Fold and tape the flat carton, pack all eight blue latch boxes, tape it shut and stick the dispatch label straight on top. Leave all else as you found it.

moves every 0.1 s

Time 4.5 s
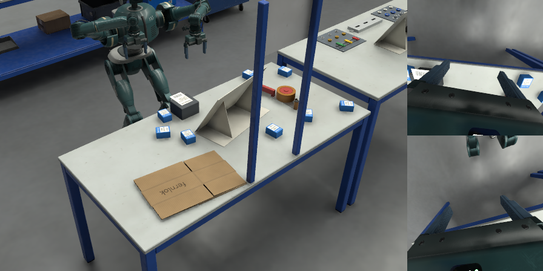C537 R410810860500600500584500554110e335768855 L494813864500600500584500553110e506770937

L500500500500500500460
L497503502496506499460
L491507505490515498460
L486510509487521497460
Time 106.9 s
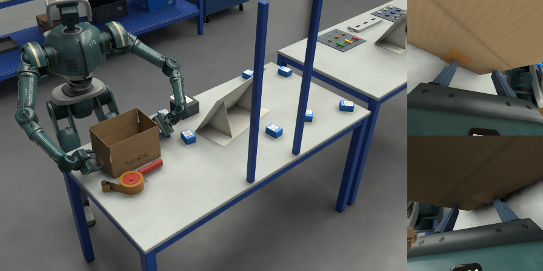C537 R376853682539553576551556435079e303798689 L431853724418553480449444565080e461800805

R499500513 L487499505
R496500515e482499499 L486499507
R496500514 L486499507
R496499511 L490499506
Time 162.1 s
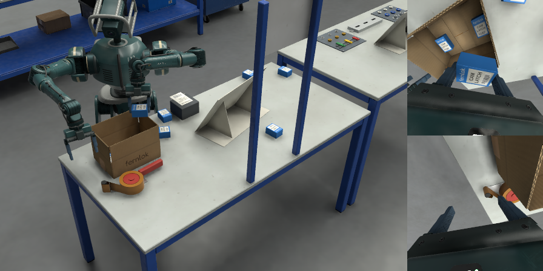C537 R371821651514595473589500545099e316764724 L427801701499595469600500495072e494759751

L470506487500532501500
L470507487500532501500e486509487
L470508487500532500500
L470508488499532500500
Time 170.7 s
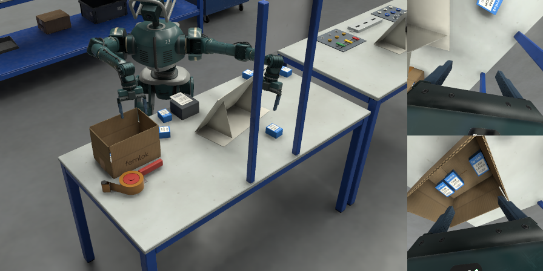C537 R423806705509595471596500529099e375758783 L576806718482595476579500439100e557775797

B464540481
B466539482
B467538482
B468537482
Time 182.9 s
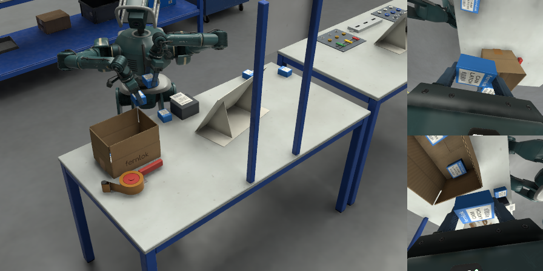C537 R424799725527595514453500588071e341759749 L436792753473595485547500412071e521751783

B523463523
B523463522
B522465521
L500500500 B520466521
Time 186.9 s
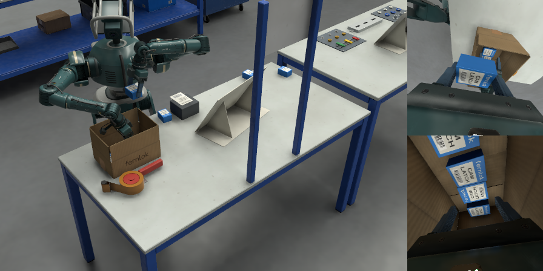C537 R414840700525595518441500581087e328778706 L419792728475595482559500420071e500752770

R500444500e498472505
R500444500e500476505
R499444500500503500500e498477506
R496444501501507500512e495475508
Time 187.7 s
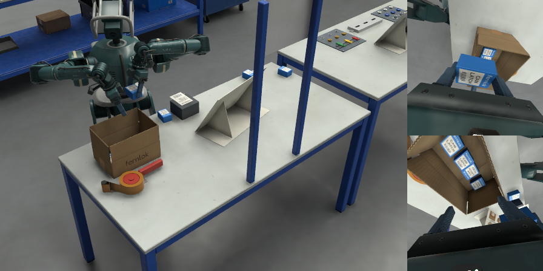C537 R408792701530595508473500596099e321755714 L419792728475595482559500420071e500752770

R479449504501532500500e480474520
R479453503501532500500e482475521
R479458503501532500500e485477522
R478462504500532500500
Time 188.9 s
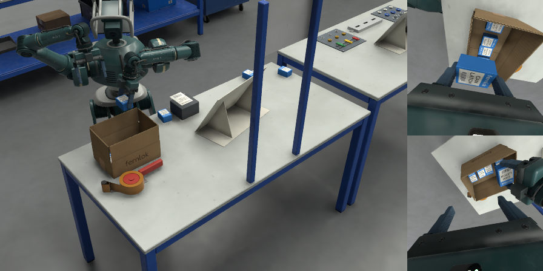C537 R379760706512595471593500538099e304734740 L408798710476595483559500419071e488753759

R476501506501532500500 L465518444
R476503505501532500500e493494514 L465518444e450514471
R476508505501533500500e493498509 L465518444e445516475
R476511507501533500500e493503503 L468516448e444518480
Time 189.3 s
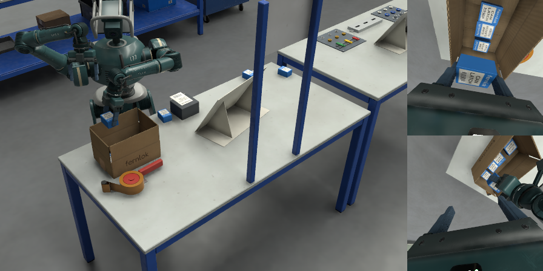C537 R369762709497595469600500490099e301732745 L393806687476595483559500419071e466760746

R476517507501533500500 L480511467e463513489
R477522507500533500500
R477527508500533501500e490510497 L500498499
R477532508501533500500e489513494 L501498500
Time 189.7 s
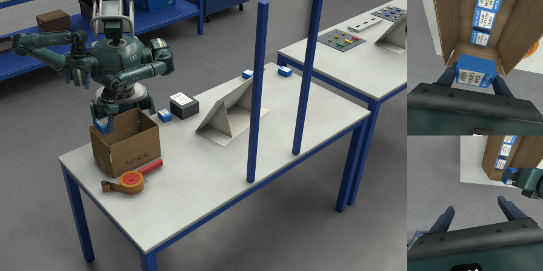C537 R359772712483595474583500445099e297735745 L390807682476595481559499420071e457763744

R477539507501532500500e488514495
R477543508501533500500e487519492
R477547509501533500500e486521491
R477550508501533500500
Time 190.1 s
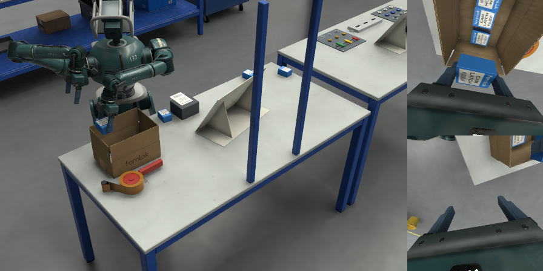C537 R349791715473595485548500412099e291743742 L390807681476595481559499420071e457763744

R478551508500533500500
R480549509500531500500e486528492
R487531506500520500500e490523493
R495511502
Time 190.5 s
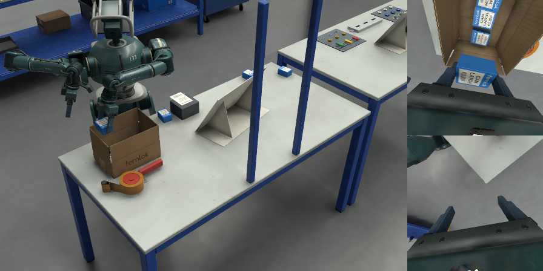C537 R341807718469595495514500401099e285753740 L390808681476595482559500420071e457763744

hold
hold
hold
hold
L503522498
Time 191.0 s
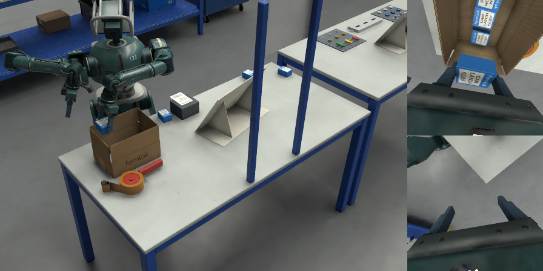C537 R342807718469595495514500401099e285753740 L390808681476595481559499420071e457763744

L505546496
L505558497e509527494
L502555499500500501500e506524495
L500547500
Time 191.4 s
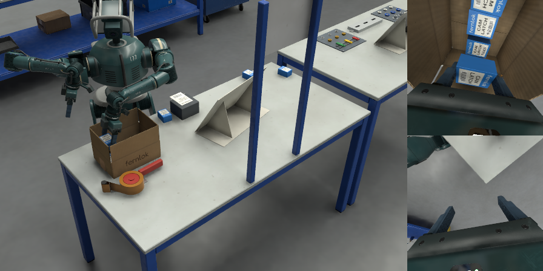C537 R342807718469595495514500401099e285753740 L391832680475595482559500420071e460773741

L500541500
L499533499
L497526498
L495520496
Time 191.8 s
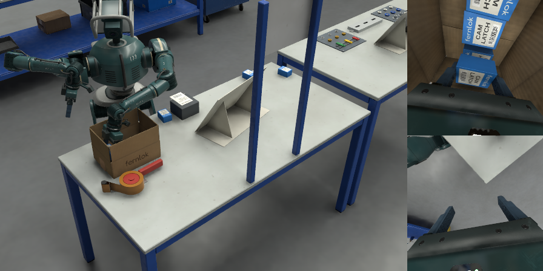C537 R342807718469595495514500401099e285753740 L391845680475595482560500420071e459782740

L493516496500500500516
L495509497
hold
hold
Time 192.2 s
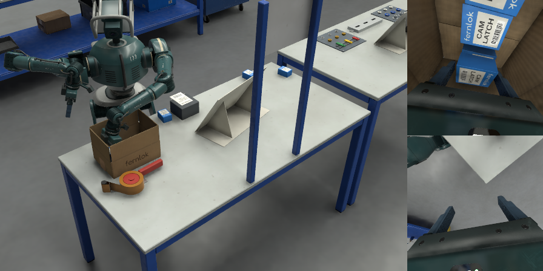C537 R342807718469595495514500401099e285753740 L389849679475595482559500420087e456785740

hold
hold
R520500512 L500476500e500483501
R539500523 L500452500
R547503528 L501440500
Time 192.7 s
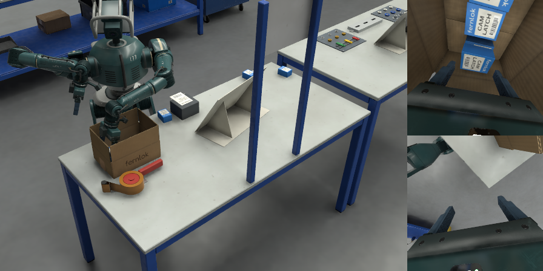C537 R352807724469595495515499401099e292747737 L389836679475595481560500420087e457779740

R545509527501500500500e551460495 L501443501
R541518525e559449511 L504446502500498500500
R537525523e565449521 L510448505500495500512
R532534519e569460522 L521453509500491500500
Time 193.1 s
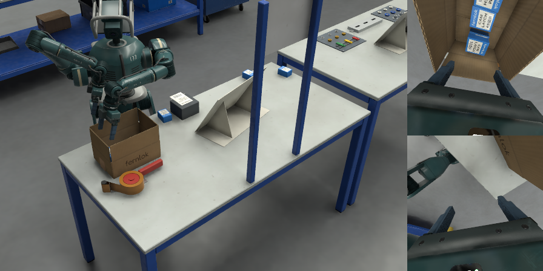C537 R369816734468595495514500401099e317728739 L392813680476595480563500423095e458767743

R527542515e574472520 L532460514500486500500
R523548513e578483518 L545466520500481500500e541471521
R519546511e574494515 L553471524500477500500e546472527
R511530507e546500510 L557474526501475500500e546476531
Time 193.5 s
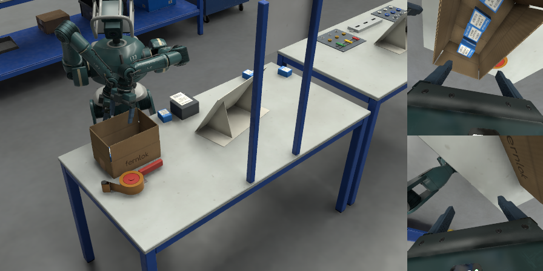C537 R378835739468595496514500401099e350720745 L412798689483595473583500444099e474755751

Re516500504 L558476527501475499500e543479534
R500501500 L559478527501474499500e540483536
L560480528501474500500e538486538
L562483529501474500500e536490540
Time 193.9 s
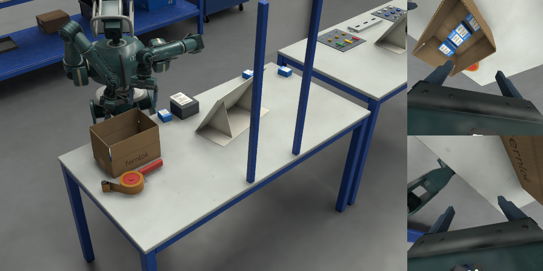C537 R378836739469595496514500401099e354720746 L437789700493595469598500479099e492748766

L562485529501473499500e532493541
L562488529500472499500e530497541
L563491529500473499500e528501541
L564494530501473500500e526505540
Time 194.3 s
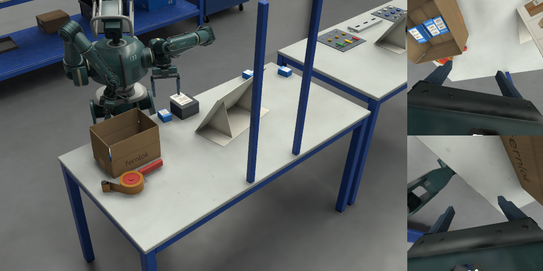C537 R378836739469595496514500401099e354720746 L463784712506595469598500519099e506746784

L564496531501472500500e524509539
L564498530501472499500e521511538
L564499530501472499500e518513536
L564500531501472500500e517516536
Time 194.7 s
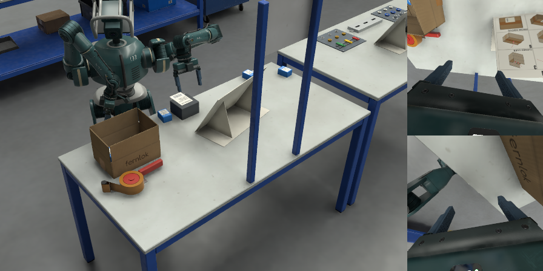C537 R378836739469595496514500401099e354720746 L490783725517595474583500556099e516751800

L564501532500472500500e515518533
L564501532500472499500e512518530
L564500532501472499500e509517526
L564500531501472499500e507516523
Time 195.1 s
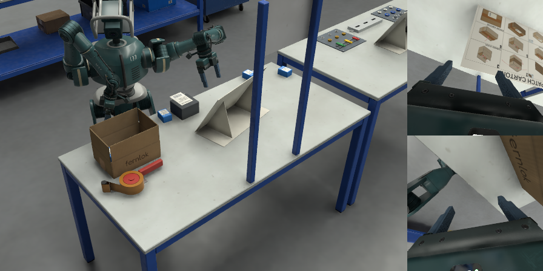C537 R378836739469595496514500401099e354720746 L517783738526595483554501584099e521759813

L563500531501472499500
L563500532501472499500
L563500533500472499500
L563500532500472499500
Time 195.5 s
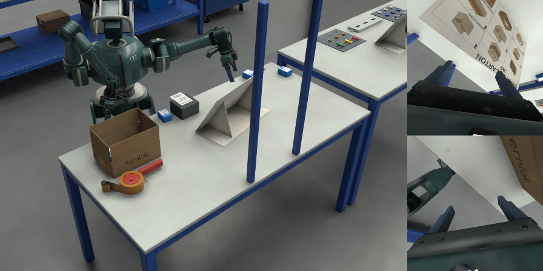C537 R378836739469595496514500401099e354720746 L543783752530595494516501599099e524765821

L563500532501473499500e500503507
L563500532501473500500
L562499532500472499500
L562500532501472499500
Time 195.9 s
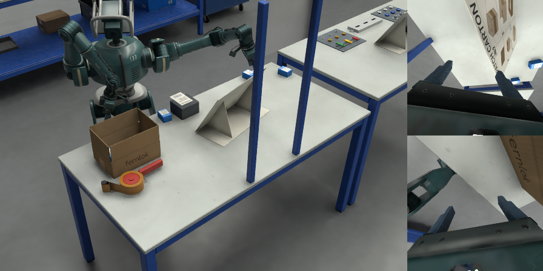C537 R378836739469595496514500401099e354720746 L570783765529595507476501597099e524766821

L558500531501474499500
L536500520501484499500
L514499507501494498500
hold
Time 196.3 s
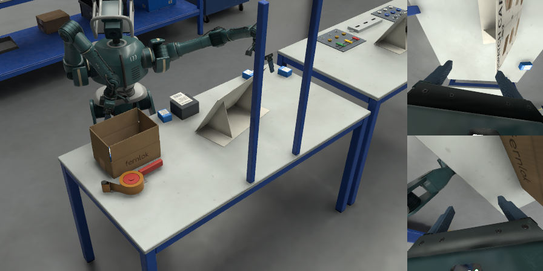C537 R378836739469595496514500401099e354720746 L582783772528595513457500590099e523763816

L501500500
L501501500500500500500
B499503502
B498507506
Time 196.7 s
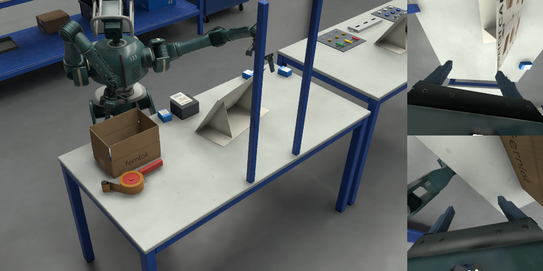C537 R379836739469595496515500401099e354720746 L583783773528595513457500590099e523763816

B496512510
B494517514
B492521517
B491525520
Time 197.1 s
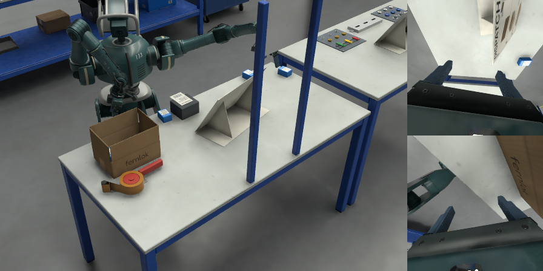C537 R388836744469595494519500402099e363720749 L591783786527595514453500588099e529763826

B490529523
B489532526
B488534528
B487536530
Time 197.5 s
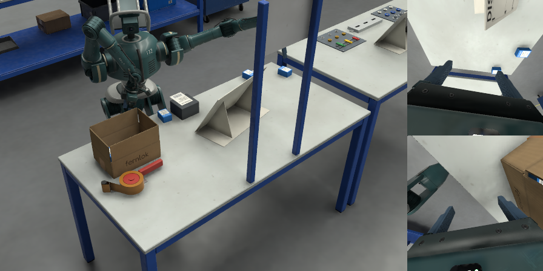C537 R405836753470595492527500404099e378720756 L604783811526595517446500584099e538763845

B487537531
B487537531
B487537531
B487536530
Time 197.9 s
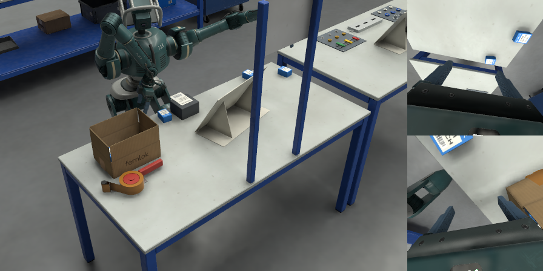C537 R424836765471595489535500407099e397720765 L617783841524595519439500579099e548763869

B488535529
B488533527
B489530524
B491527522
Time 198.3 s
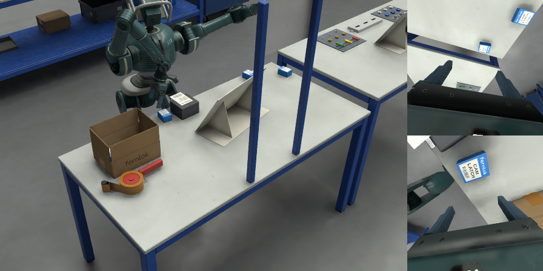C537 R439836777472595487543500410099e412720775 L625783868523595521433500574099e555763890

B492523519
B494519515
B495514511
B497509508
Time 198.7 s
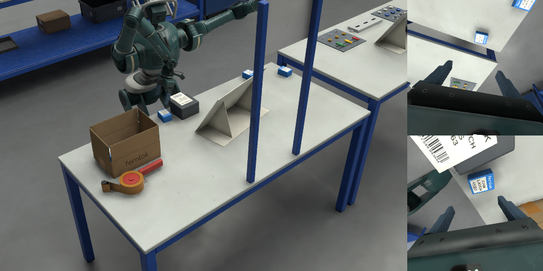C537 R447836783472595485546500411099e421720782 L629783882522595522430500571099e558763903

hold
hold
hold
hold
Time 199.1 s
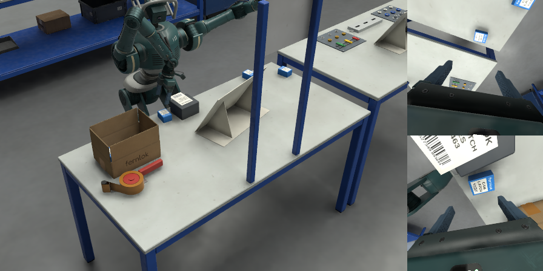C537 R447836783472595486547500412099e422720782 L629783883522595522429500571099e558763905

hold
hold
hold
L499526500
L499552499
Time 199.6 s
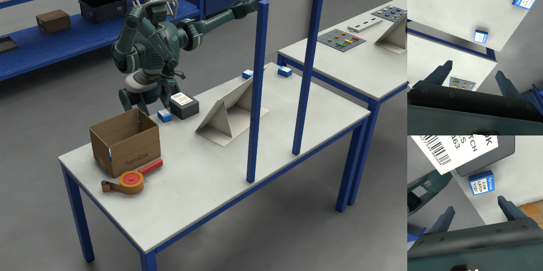C537 R447836784473595486547500412099e422720782 L628787883522595522429500571099e558766907

L500565500
L499563498
L498562498
L498562499
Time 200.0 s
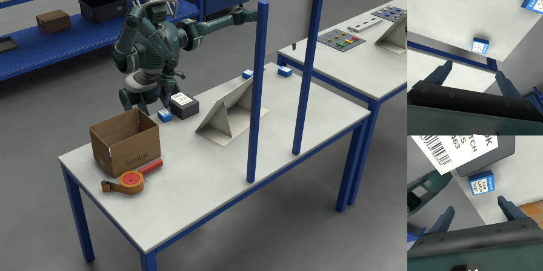C537 R447836784473595486547500412099e422720782 L628814882522595522429500571099e558778914

L498562499
L498558499
L499537499
hold
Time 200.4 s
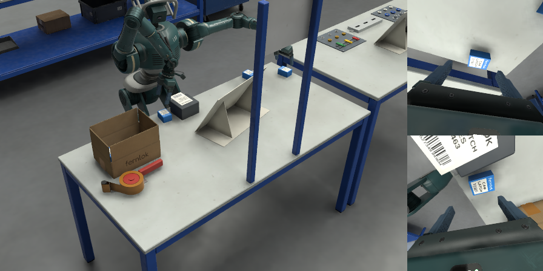C537 R447836784472595485547500412099e422720782 L628837882522595522429500571099e557784917

hold
L500499500
L500502502
L503513508500501500500
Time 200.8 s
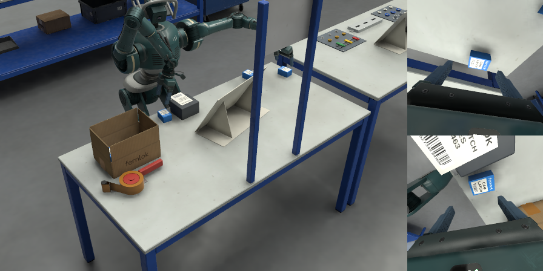C537 R447836784472595485547500412099e422720782 L628837882522595522429500571099e557784917

L506525515
L507531519
L507531518
L506528513
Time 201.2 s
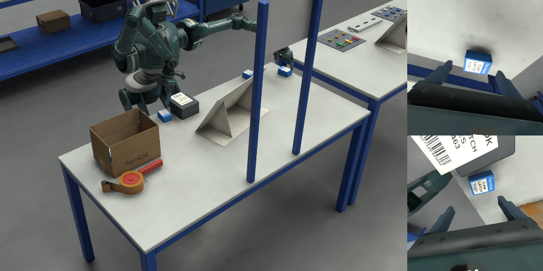C537 R447836784472595485547500412099e422720782 L630849889522595522430500571099e556786918

L506526509500501500500
L506525506
L505522505
L503513503
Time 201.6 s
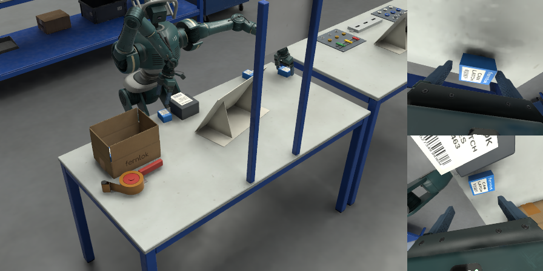C537 R447836784472595485547500412099e422720782 L633859892522595522430500572099e558787916

L501505501
hold
L500500500500500500460
hold
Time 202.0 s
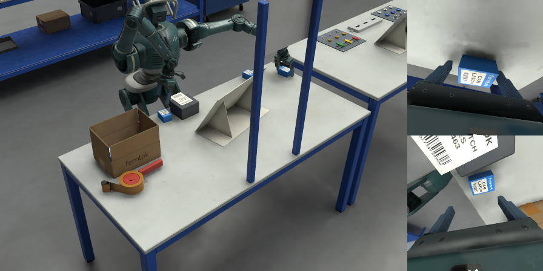C537 R447836784472595485547500412099e422720782 L633861893522595522430500572098e558787915

hold
hold
hold
hold
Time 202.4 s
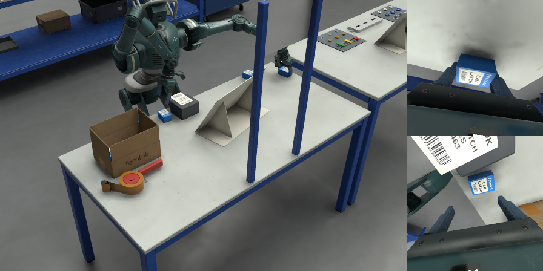C537 R447836784472595485547500412099e422720782 L633860893522595522430500572072e558787915

hold
hold
R514497500500486500500 L497483496500502501500
R529495499500473500500 L494467491499504501500
R535494499500467500500 L490463484498510503500
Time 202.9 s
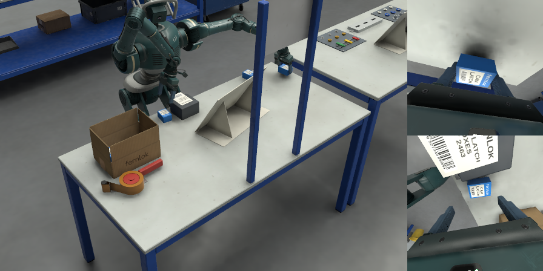C537 R451835784475595482558500419099e424721782 L632856891522595521432500573072e557787918

R536494500499466499500 L487469478498516505500
R537494500499466499500 L485475470498522507500
R537493500500467500500e509505497 L482480467497527508500
R536493500500467500500 L480483465497530508500
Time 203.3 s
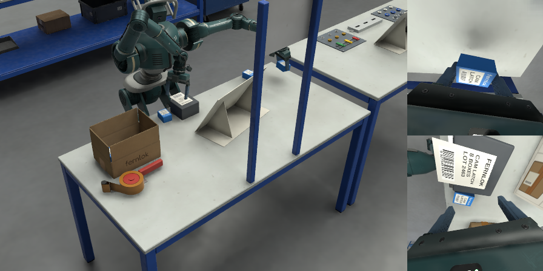C537 R469832783487595471592501461099e428724781 L625843879518598511458498591072e556786919

R534494501500467499500 L479483466496531507500
R531494502500467499500 L477483467496532506500
R528494502500467499500 L476484468496532506500
R527493503499467499500e500506491 L476484471497532505500
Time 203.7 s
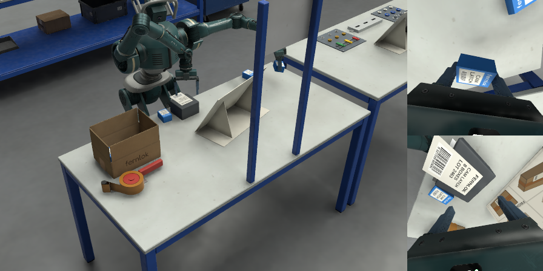C537 R482830784503595469600500510099e430727776 L616836865511599499504501600072e556785919

R527493503499467499500e500506490 L476484473496532504500
R528493503500467500500e501509487 L475484475496532503500
R530494504500467500500 L474484476496532503500
R531494503500467499500 L474484478496532502500
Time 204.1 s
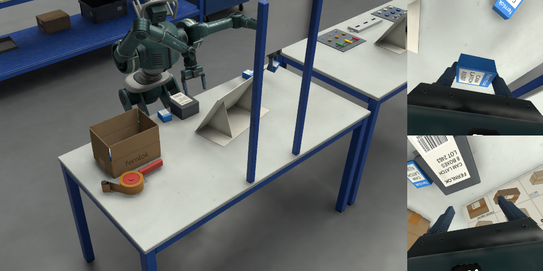C537 R494827785516595474583501555099e431731771 L605829854504599490550507587072e556784918

R532494504500467499500 L474484481496532502500
R532494503500467499500e506517484 L473484483496532501500
R531494504499467499500 L472483484496532500500
R531493504499467499500 L472483486496532500500
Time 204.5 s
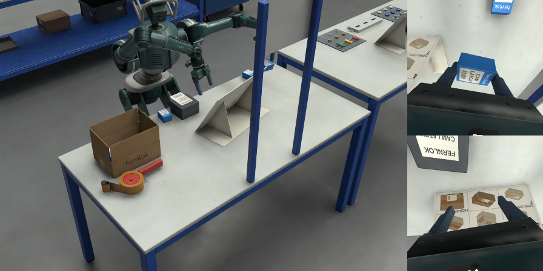C537 R508824787527595485547500588099e433738764 L593822847496599484584512554071e556783918

R530493504499467500500 L472483488496532500500
R531494503500466500500 L472483489495532499500
R528495504500469499500e513524491 L472483492495532499500
R517497502500481499500 L473483494496531499500
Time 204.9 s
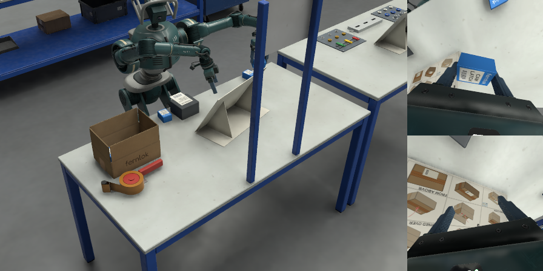C537 R521822788530595500501500600099e438749758 L581815842489598481599513509071e556783918

L472483495496532498500
L472484496496532498500
L472485498496532498500
R500500500500500500500 L473486500496532497500
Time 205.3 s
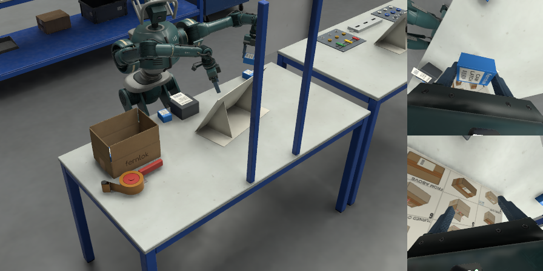C537 R522821788531595502495500600099e438750758 L569809841483597482592509462071e557782918

L473487501495532497500
L474487502495532497500e498496501
L476488503496529498500e499494500
L485492502498518499500
